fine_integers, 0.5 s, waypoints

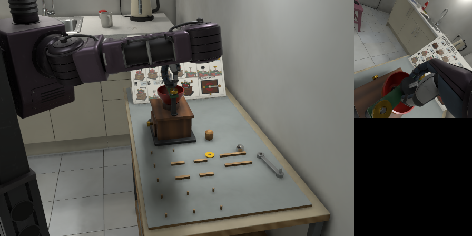R 474 -85 212, -1 -1 -100, 22 97 -1, 41, tips 13 12 105, 20 65 105, 5 66 106, -8 34 54, -18 33 50. Base. Camera -318 -889 656, 63 62 -46, 70 -72 0
47414,-8538,21212,-3511,-31154,173,4063,1281,1246,10482,1966,6542,10542,526,6595,10570,-841,3399,5434,-1794,3276,4960,0,0,0

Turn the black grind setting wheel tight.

47437,-8384,21186,-3854,-31133,99,2285,1271,1898,10349,1967,5967,10493,535,5915,10447,-840,3405,5541,-1783,3281,4997,5,-2,1
